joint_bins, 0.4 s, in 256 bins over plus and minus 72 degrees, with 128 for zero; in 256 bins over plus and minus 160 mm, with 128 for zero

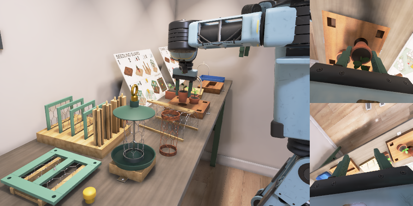R joints 130 66 -108 130 105 -90 61, 330 -290 1122, 0 -1 -100, -1 100 -1, 66. L joints 93 10 -99 76 86 -78 -6, 489 17 930, 0 0 -100, 96 29 0, 51. Torso joints 507. Base. Camera -74 914 1225, 60 -73 -32, -76 -65 4

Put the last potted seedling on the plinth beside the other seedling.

128 128 128 128 128 128 128 153 126 128 127 128 127 129 128 112 128 128 128 128
